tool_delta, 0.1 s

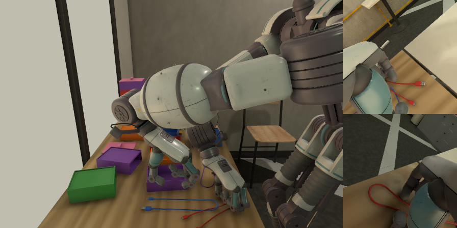R 173 511 603, 3 100 -1, 49 -2 -87, 13, tips 24 33 133, 26 80 135, 9 54 93. L -5 387 544, 2 100 -2, -96 2 27, 29, tips 24 -24 133, 24 -92 135, 9 -54 93. Base. Camera 509, -1 31 95, 100 3 0

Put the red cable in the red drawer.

R500499503500500500495t500503500i500496501m500500500 L500500500500500500501t500500500i500500500m500500500
